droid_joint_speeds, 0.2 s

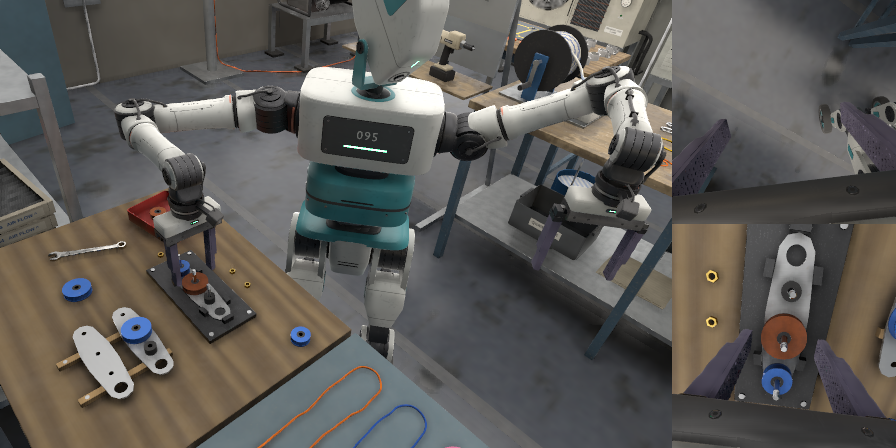R joints 74 73 -70 119 -92 96 -6, 383 -338 64, 0 0 -100, 77 -64 0, 73. L joints -11 125 18 96 124 -90 16, 398 429 242, 0 0 -100, 0 -100 0, 128. Torso joints 370. Base. Camera 1155 -7 845, -79 -3 -61, -11 99 9

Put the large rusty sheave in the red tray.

[-0.23, 0.01, -0.12, -0.01, -0.21, -0.27, -0.02, 0.43, 0.00, 0.00, 0.00, 0.00, 0.00, 0.00, 0.00, 0.00, 0.000, 0.000, 0.000, 0.00]
